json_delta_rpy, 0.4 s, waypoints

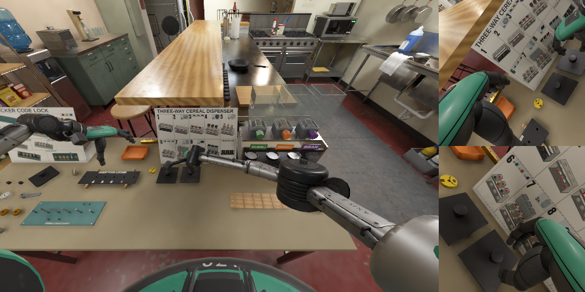R 515 138 867, 0 1 -100, 92 39 0, 40, tips 15 19 124, 23 75 125, 6 74 125, -10 40 67, -22 39 60. L 465 386 1042, -1 1 -100, -90 44 1, 96, tips 15 17 120, 21 -111 121, 4 -111 123, -12 -112 119, -28 -109 99. Base. Head 0 45. Camera 87 0 1457, 70 0 -71, 0 -100 0

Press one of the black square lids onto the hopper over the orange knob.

{"right": {"position": {"x": -0.1, "y": 10.9, "z": -21.9}, "rotation": {"roll": 0.0, "pitch": 0.0, "yaw": 0.5}, "thumb": {"thumb_x": 0.1, "thumb_y": -0.2, "thumb_z": 0.0}, "index": {"index_x": 0.0, "index_y": 0.2, "index_z": 0.0}, "middle": {"middle_x": 0.0, "middle_y": 0.1, "middle_z": -0.7}, "little": {"little_x": 0.1, "little_y": 0.1, "little_z": -0.4}}, "left": {"position": {"x": -0.1, "y": 0.2, "z": -0.1}, "thumb": {"thumb_x": -0.1, "thumb_y": 0.1, "thumb_z": 0.0}, "index": {"index_x": -0.2, "index_y": -0.7, "index_z": -0.3}, "middle": {"middle_x": 0.0, "middle_y": -0.5, "middle_z": -0.5}, "ring": {"ring_x": 0.1, "ring_y": 0.3, "ring_z": -0.5}, "little": {"little_x": 0.0, "little_y": -0.5, "little_z": -0.4}}, "base": {"forward": 0.0, "left": -0.1, "turn_left": 0.0}, "head": {"pan": -0.1, "tilt": 0.0}}
